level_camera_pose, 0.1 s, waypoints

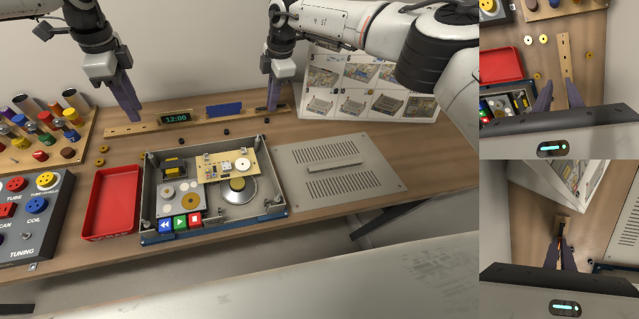R 100 436 513, 0 100 0, 20 0 -98, 9. L -272 368 410, 0 100 0, -20 0 98, 33. Base. Head -10 55. Camera 465, 0 82 57, 100 0 0
R525609378500600500520500402009 L432592352500600500480500598033 B500500500 E500500

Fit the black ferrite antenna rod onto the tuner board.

R522594374500600500520500402000 L432592353 E500498
